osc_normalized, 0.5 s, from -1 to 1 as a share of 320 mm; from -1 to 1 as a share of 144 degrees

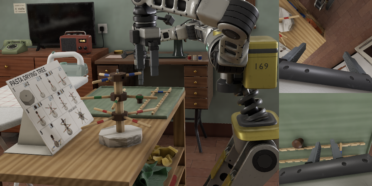R 418 -584 887, 0 0 -100, 0 -100 0, 29. L 300 345 1135, 0 0 -100, -42 91 0, 110. Base. Camera 177 1675 1391, 11 -96 -24, -99 -10 -4

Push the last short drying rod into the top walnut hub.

[0.001, 0.000, -0.001, 0.000, 0.000, 0.000, 0.48, 0.000, 0.000, 0.000, 0.000, 0.000, 0.000, -1.00, 0.000, 0.000, -0.055]
